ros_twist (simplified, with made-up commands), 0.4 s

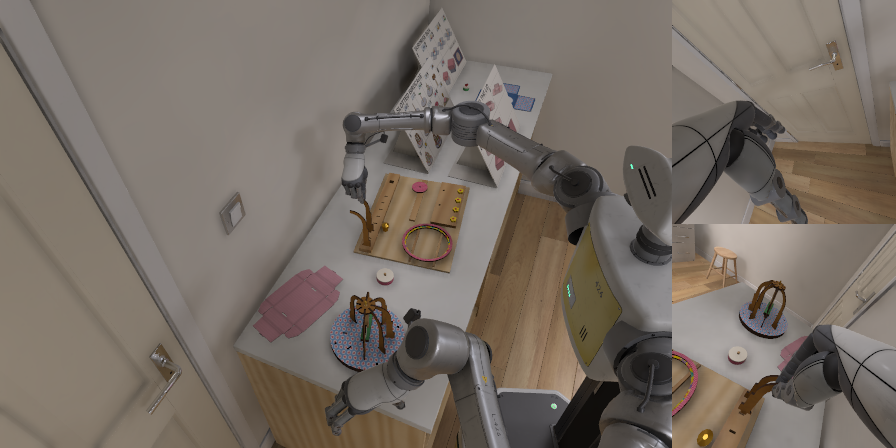R 621 -521 211, -14 4 -99, 25 97 0, 0, tips 18 45 134, 18 58 135, 7 49 68, -11 47 60. L 569 248 414, 0 0 -100, -96 -29 0, 104, tips 9 10 133, 25 -112 135, 6 -113 135, -11 -113 131. Base. Camera 531 625 1310, 11 -68 -73, -99 -8 -7

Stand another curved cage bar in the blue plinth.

right_twist: {linear: {x: 0.000, y: 0.000, z: 0.153}, angular: {x: 0.00, y: -0.02, z: -0.49}}
right_gripper: {position: 0.000}
right_thumb: {thumb_x: 0.000, thumb_y: 0.000, thumb_z: 0.000}
right_index: {index_x: 0.000, index_y: 0.000, index_z: 0.000}
right_middle: {middle_x: 0.000, middle_y: 0.000, middle_z: 0.000}
right_ring: {ring_x: 0.000, ring_y: 0.000, ring_z: 0.000}
left_twist: {linear: {x: 0.000, y: 0.000, z: 0.000}, angular: {x: 0.00, y: 0.00, z: 0.00}}
left_gripper: {position: 0.104}
left_thumb: {thumb_x: 0.000, thumb_y: 0.000, thumb_z: 0.000}
left_index: {index_x: 0.000, index_y: 0.000, index_z: 0.000}
left_middle: {middle_x: 0.000, middle_y: 0.000, middle_z: 0.000}
left_ring: {ring_x: 0.000, ring_y: 0.000, ring_z: 0.000}
cmd_vel: {linear: {x: 0.000, y: 0.000}, angular: {z: 0.000}}
